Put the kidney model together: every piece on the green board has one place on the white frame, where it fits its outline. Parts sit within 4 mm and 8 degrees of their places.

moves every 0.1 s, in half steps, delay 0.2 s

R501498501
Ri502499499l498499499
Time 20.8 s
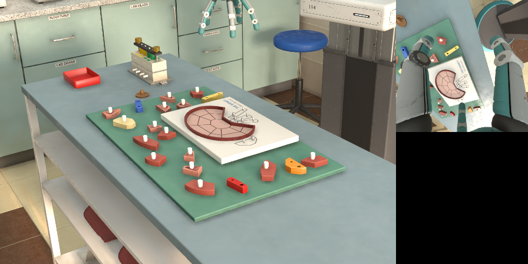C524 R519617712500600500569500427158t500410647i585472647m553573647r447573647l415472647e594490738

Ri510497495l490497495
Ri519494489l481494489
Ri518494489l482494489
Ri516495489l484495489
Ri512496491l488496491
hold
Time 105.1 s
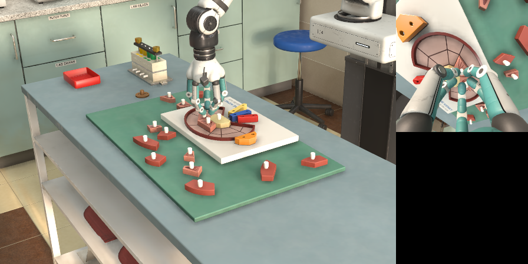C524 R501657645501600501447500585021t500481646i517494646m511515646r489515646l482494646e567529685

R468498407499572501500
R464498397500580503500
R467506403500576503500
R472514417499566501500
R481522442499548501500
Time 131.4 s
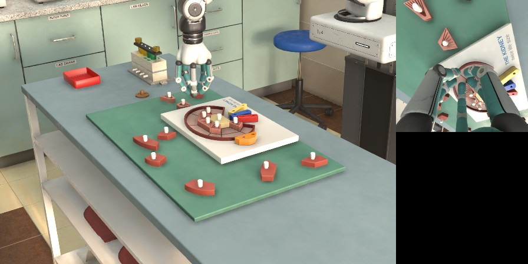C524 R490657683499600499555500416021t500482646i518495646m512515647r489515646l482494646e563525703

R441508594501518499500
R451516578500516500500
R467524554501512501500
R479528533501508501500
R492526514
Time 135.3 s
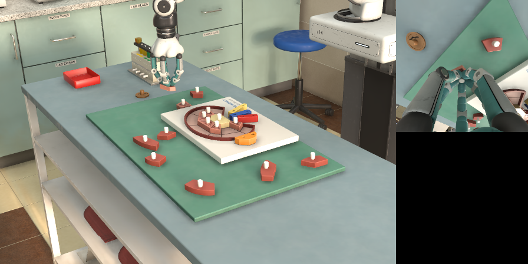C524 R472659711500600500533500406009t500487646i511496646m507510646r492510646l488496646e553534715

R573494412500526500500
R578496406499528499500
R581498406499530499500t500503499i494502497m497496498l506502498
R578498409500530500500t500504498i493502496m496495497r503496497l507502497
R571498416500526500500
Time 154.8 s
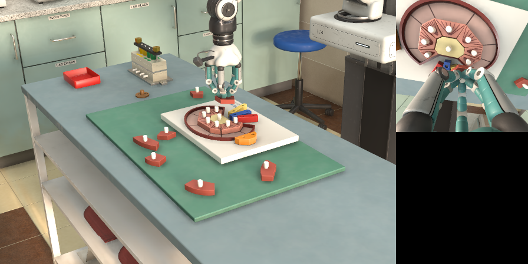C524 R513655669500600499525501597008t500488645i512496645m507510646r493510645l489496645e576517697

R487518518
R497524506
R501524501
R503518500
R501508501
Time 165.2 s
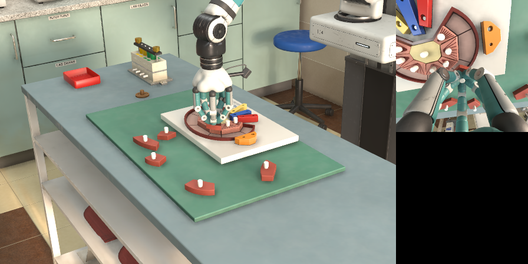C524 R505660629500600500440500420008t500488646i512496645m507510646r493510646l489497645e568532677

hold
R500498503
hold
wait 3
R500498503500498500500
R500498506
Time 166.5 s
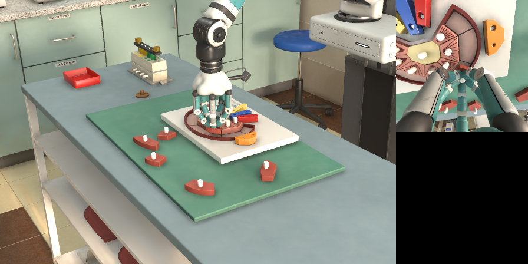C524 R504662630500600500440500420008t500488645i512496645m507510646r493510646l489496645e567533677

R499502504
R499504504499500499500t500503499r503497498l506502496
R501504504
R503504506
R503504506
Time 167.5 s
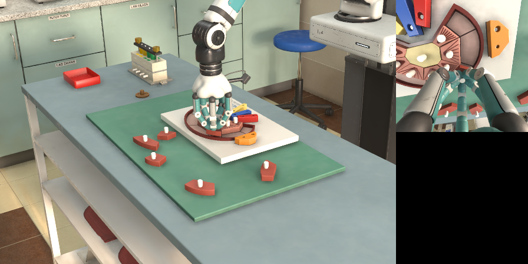C524 R505664631501600499440500420008t500488646i512496645m507510646r493510646l489496645e566534677

R501504501
R500502503
R500502503
hold
hold
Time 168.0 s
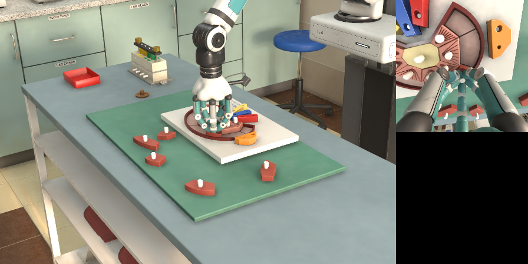C524 R505666631501600499440500420008t500488646i512496645m507510646r493510646l489496645e566535676

hold
R501498501t500502499i497501498m499497498r501498499l503501498
R501500501t500501500i499500500m500499500r500499500l501500500
Rt500499500i501500500m500501500r500501500l499500500
Rt500499500m500501500r500501500
Rt500499500i501500500m501501500r499501500l499500500
Rt500498500i501499500m501501500r499501500l499499500
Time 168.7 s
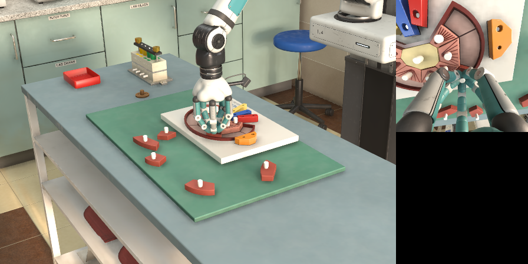C524 R505666631501600499440500420010t500487646i513496646m508511646r492511646l488496645e565536676

Rt500496500i503499500m502503500r497503500l497499500
Rm501502500r498503500
R500490503t500498500l499500500
R500478503
R500464503t500499500i501500500m501501500r499501500l499500500
R500456500r499501500l498499501
R498460487500496500500t500498500i502500500l497499501
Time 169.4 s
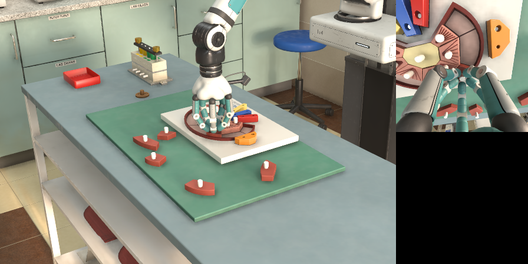C524 R505664631501600499440500420018t500483646i516495646m509513646r490514646l485495645e566535677

R495476465499492501500i502500501m501501501
R490490434496486504500
R486496405494478506500
R483498386493472507500
R482498376493470507500
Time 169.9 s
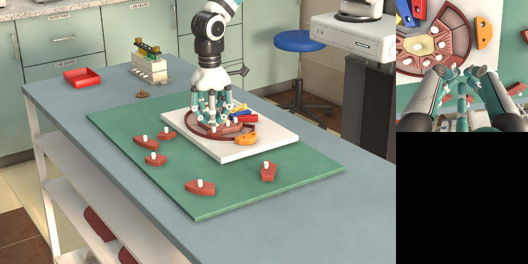C524 R503657622500600498445498417021t500481646i518494646m511515647r489515646l483494646e568534675

R482498373493470510500
R483498371493470510500
R483500383493474510500
R485506401494478509500
R487510417494480509500
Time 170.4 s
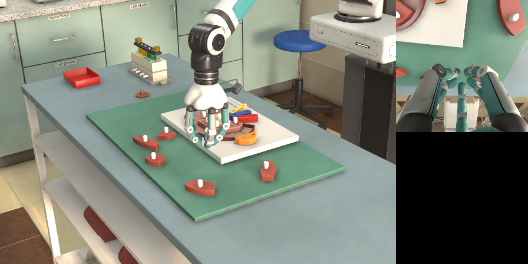C524 R498657587494599492470491405021t500481646i518494647m511515647r489515646l482494646e566552660

R490520439496486507500
R494528460497490506500
R497526483
R500518497
R500508503
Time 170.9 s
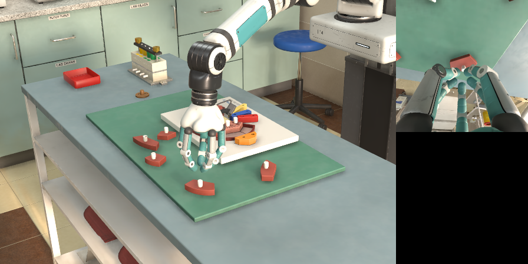C524 R494662566489599488487487402021t500481646i518494647m511515647r489515646l482494646e565578650

hold
hold
hold
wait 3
R504496504
hold
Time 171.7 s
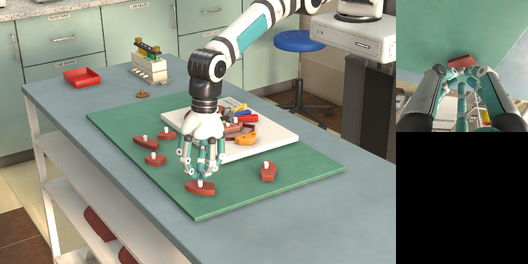C524 R494665565489599487487486402021t500481646i518494647m511515647r489515646l482494646e565581650

hold
R501498504
R503504503
R504510501t500501501i498500500m499498500l501500501
R504516501t500504501i495501500m497496500r503497501l504501501
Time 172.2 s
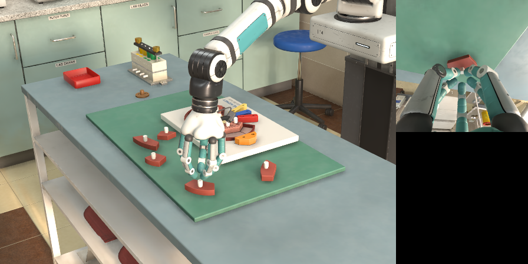C524 R495665565489599487487486402021t500481646i518494647m511515647r489515646l482494646e565580650

R503520503501498499500m497496500
R501518504t500506500i495502500m497495500r503496500l506502500
R501514504t500502499i497501499m498498499r502497499l503501499
R501506504t500506497i493502496m495494496r504494496l508503496
Rt500505497i493502496m495494496r504494496l508503496
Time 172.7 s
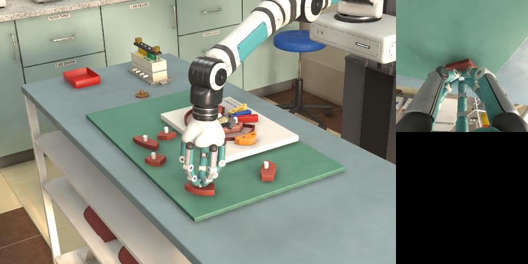C524 R495670565490599488488487402013t500485647i514495647m508511647r491512647l486495647e565587650

R503500506t500504498i495502497m497495497r503495497l506502497
Rt500503499i496501498
hold
hold
R503484503t500504498i495502498m496495497r503495497l506502497
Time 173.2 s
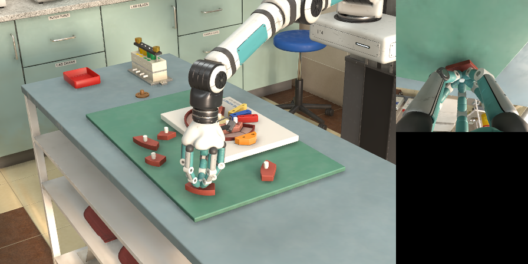C524 R495671565490599488488487402008t500488646i511496646m507510646r493510646l488496646e565587650

R504468504i494502497m496494496r504494497l507502496
R504446507r504495497
R504434513497498500500t500503498i496501498m497496497r503496498l505502497
R509440528500492500500
R514454542501488499500
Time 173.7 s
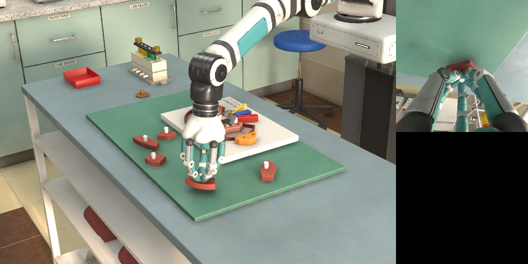C524 R495665565490599488488487402008t500488646i511496646m507510646r493510646l488496646e566581650

R520468556501484499500
R526482570500478500500
R530492578500474500500
R535496590501472499500
R539498606501466499500t500504498i495502497m496495497l506502496
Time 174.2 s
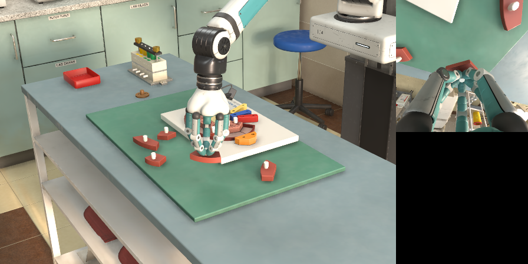C524 R499655577492599487501487401008t500488646i511496646m507510646r493510646l488496646e568554657

R545498617501462499500t500505498i494502497m495494497r504495497l507502496
R546498624501462499500
R545498620500462500500i493502496m495494496r504494496
R543500616500462500500l507503496
R538502599501468499500
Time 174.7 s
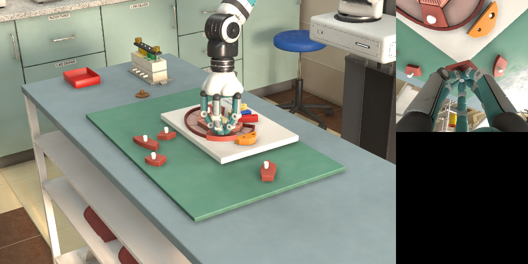C524 R511654606496599485533487407008t500488646i511496646m507510646r493510646l488496646e573532672

R529502573501476499500
R517508545500484500500i495502498m496495497r503496498l506502497
R509518523t500504498i496502498m497496497r503497498l505502497
R503522508501498499500
R501520504
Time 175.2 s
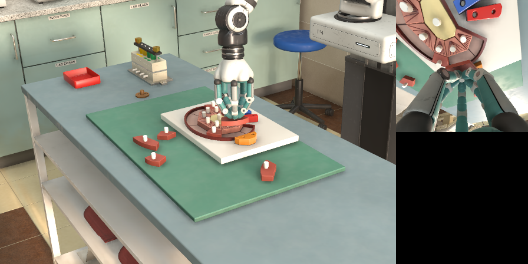C524 R519656629500599483556486418008t500488646i511496646m507509646r493510646l488496646e577522683

R500512503
hold
hold
hold
hold
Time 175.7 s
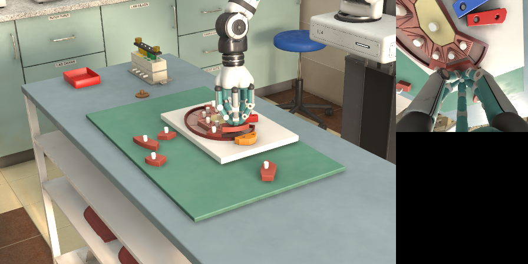C524 R520660629501599484557486419008t500488646i511497646m507510646r493510646l488496646e575524682

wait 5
R500504500504498504500
R500508500507498507500
R500508500
R500506503
R500506506i495501497l504502498
R500504506
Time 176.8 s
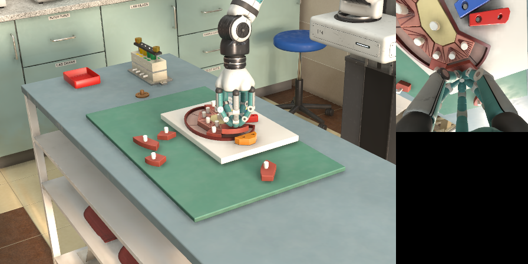C524 R520662629498599487558491419008t500488646i511497646m507510646r493510646l488496646e575525680

R500504506
R500502506
R500504506
R500504503
R501506501
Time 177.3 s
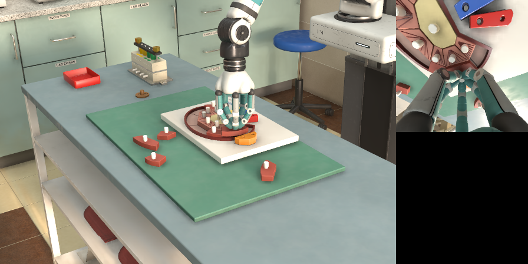C524 R519664630498599487558491419008t500488646i511496646m507510646r493510646l488496646e574525680

R501504501
R501502501
hold
R500500503
hold
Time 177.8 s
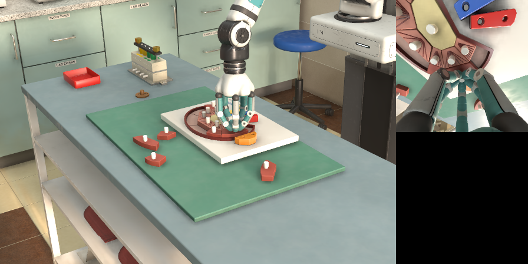C524 R519665630498599487558491419008t500488646i511496646m507510646r493510646l488496646e573526679

R500498503
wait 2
Rt500502499i498501499m498498499r501498499l502501499
R501500501t500499500i499500500m500499500r500499500l501500500
Ri501500500m500501500r500501500l499500500
Rt500499500m501501500r500501500
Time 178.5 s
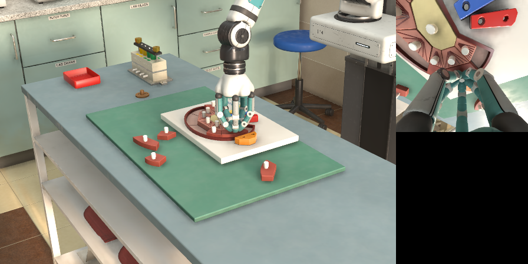C524 R519666630498599487558491419009t500488646i512496646m507510646r492510647l488496647e573527679

Rt500499500i501500500r499501500l499500500
Rt500499500i501499500m501501500r499501500l498500500
Rt500495500i505498500m503504500r497504500l495499500
hold
R500488503
R500476503l499499500
R500464503
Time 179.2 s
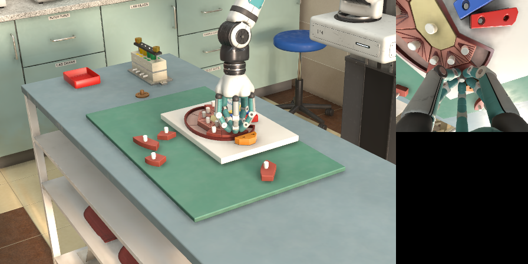C524 R519666629498599487558491419019t500482647i516494646m510514646r490514647l483495647e573527679

R497458503
R483466494501500501500
R462480485
R436494471501502501500
R412498461503502503500
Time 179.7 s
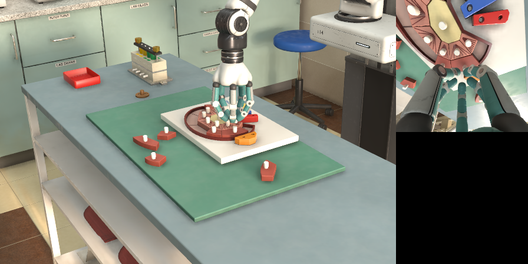C524 R517657628497599488558492419021t500481647i517494646m511515647r489515647l482494647e576523681

R398498453503502503500
R389498450504502504500
R394498454
R403496458501502504500
R413498463501502504500
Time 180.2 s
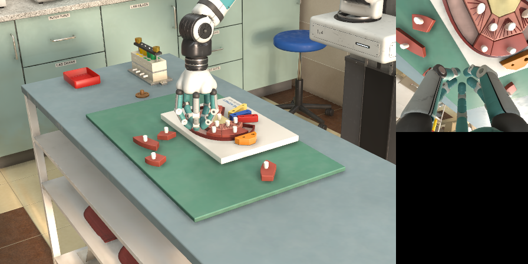C524 R490657616496600492557496418021t500481647i518494646m511515647r489515647l482494647e564538674

R428504465501500504500
R438508469501500504500
R447512476
R459522485499502504500
R473526490
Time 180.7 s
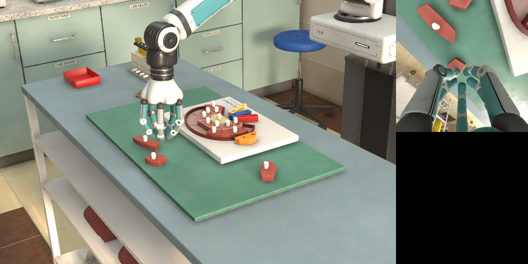C524 R469659606494600494556499417021t500481647i518494646m511515647r489515647l482494647e553564668

R489524497
R499514501
R501504501
hold
hold
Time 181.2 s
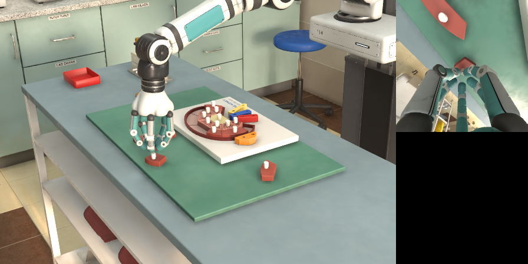C524 R464665604492599494556499417021t500481647i518494646m511515647r489515647l482494647e550580666

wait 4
R503496506
hold
hold
R503498503
hold
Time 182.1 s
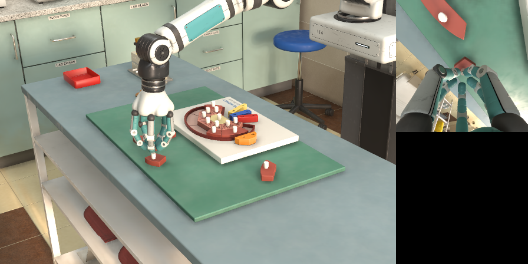C524 R464665604492599494556499417021t500481647i518494646m511515647r489515647l482494647e550580666

hold
R503504503
R503512503501498499500t500502500i499500500m499499500r501498500l501500500
R503518503t500505500i496502500m497496500r503496500l505501500
R503520503t500505500r503495500
R503516503t500505500i496502500m497495500r503495500l505502500
R503514503t500501499i499500499m499498499r502498499l502501499
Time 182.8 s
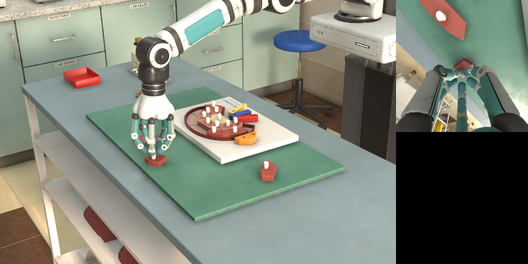C524 R464668604493600495556500417018t500483647i517494646m510514647r490514647l483494647e550584666

R503508503t500505497i494502497m496494496r504494496l507502496
R503504503t500504498m497496497r504495497l506502497
Rr503496498l504502498
Rr503496498l504502498
Rt500504498m497496497r503496497l505502497
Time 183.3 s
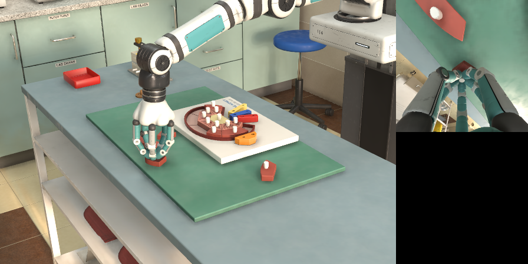C524 R464671604492600494556500417008t500488646i512496645m507510646r493510646l488496646e550587666

Ri494502497m496495497r504495496l506502497
Rt500505498
R503486503
R501472504
R503450506500502500500
R506436511500506500500
R510438527499518499500
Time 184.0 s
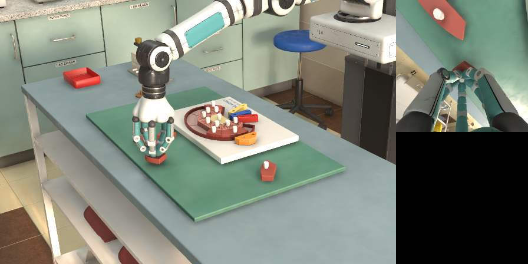C524 R464668604493600495556500417008t500488646i512497646m507510646r493510646l489496646e550585666

R519448547500530497500
R527466566500544497500
R533484580500558497500
R536494592501566496500
R543498604501576496500
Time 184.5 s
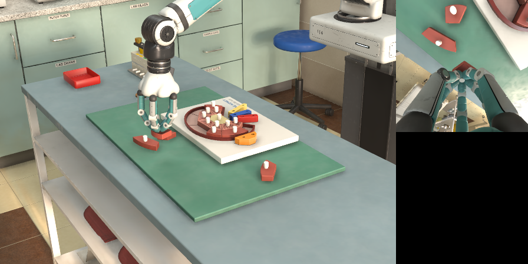C524 R469655615493600496530499405008t500488646i512497646m507510646r493510646l489496646e553560670

R548498617501584496500
R550498620503588497500
R549498618504588499500
R549498618504588499500
R548498614503586500500t500505497i493501496r503495497l506501497
